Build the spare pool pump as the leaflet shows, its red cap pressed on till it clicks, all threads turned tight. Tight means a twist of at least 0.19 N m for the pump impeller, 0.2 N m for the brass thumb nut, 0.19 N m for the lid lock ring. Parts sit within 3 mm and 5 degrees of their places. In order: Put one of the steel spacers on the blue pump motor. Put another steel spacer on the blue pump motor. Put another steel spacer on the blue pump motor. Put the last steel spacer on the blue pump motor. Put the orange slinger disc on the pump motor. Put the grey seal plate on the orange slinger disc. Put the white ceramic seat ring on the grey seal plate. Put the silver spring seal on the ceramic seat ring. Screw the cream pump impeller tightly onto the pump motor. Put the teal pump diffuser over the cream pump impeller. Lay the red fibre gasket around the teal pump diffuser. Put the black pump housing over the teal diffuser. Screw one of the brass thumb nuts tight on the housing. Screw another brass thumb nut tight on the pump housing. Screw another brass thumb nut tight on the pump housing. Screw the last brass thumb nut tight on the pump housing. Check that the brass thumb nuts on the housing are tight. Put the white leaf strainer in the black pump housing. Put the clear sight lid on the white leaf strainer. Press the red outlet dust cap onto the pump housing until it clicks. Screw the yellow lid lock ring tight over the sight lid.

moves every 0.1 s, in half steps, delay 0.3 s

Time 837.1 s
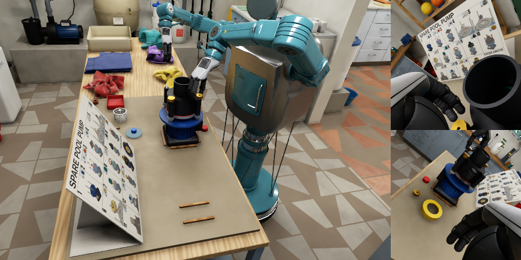C536 R477632580500600500506500400031t515523625i524570626m506570625e517608653 L512625472500600500552500585031t516476624i524430625m506430625e573557443

L542500522t496495499e510484507
L484502550t499498500e469488539
L436500552
L434502518
L464500477i500504500
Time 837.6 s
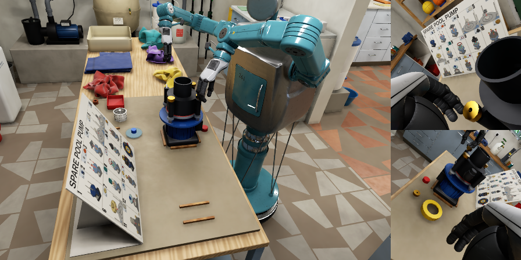C536 R477632580500600500506500400031t515523625i524570626m506570625e517609652 L521625472500600499552501585031t515476624i524429625m506430625e579556439

L518500451t500501500i500501500
L559500451
L563500485
L541500524t497495499e509484508
L482500552t500498500e468488541
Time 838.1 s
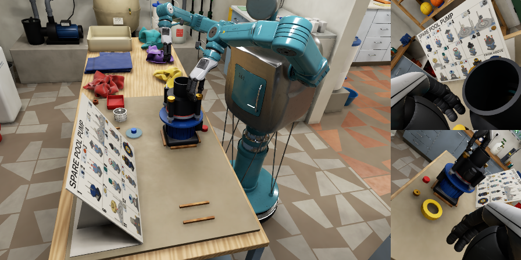C536 R477633580500600500506500400031t515523625i524570626m506570625e517608653 L514625471500600500552500585034t518480625i524431625m506430625e574557442

L436500552
L434502518
L464502477
L518500451
L558500452
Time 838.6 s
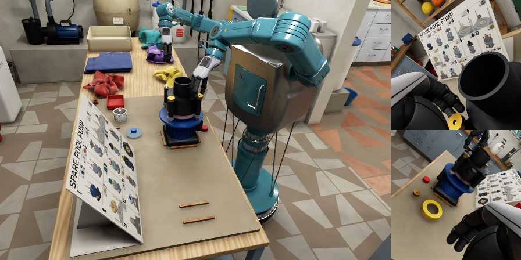C536 R476633580500600500506500400031t515523625i524570626m506570625e517608652 L512625476501600499552500585032t515476625i524430625m506428626e572557445

L562500486e541486476
L541500524t496496499
L484500550t499499499
L437500551
L434502518
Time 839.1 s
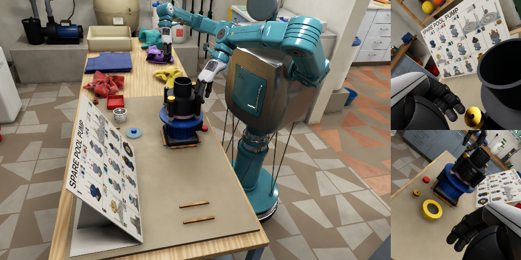C536 R477632580500600500506500400031t515523625i524570626m506570625e517609653 L521625470500600500552500585032t516477625i524430625m506430625e579556438

L464500477
L518500451e533500465
L558500452e555490455
L562500486t498499500
L538500524t497496500
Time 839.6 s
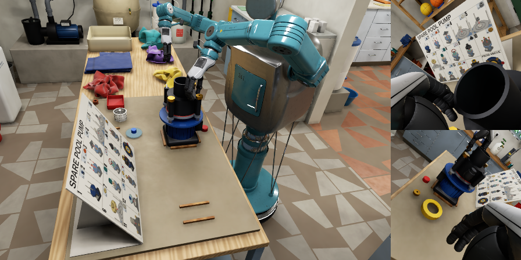C536 R476633580500600500506500400031t515523625i524570626m506570625e517609652 L511625473501600499552500585031t515476624i524430625m506430625e572558444

L484500550
L437500551t500499500
L434502518
L462500479i500504500
L518500451i500501500e534498466
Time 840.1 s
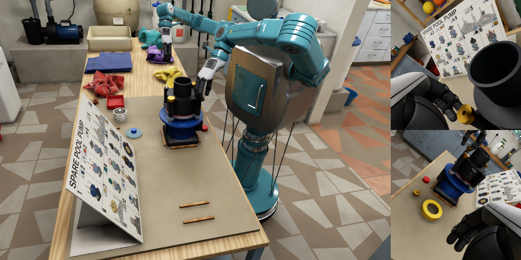C536 R477632579500600500506500400031t515523625i524570626m506570625e517608652 L515625475500600499552501586035t515476624i524427626m506426626e573556444

L559500451e558488455
L563500488t498499500
L538500524t496496499
L482502549t499499500
L437502551
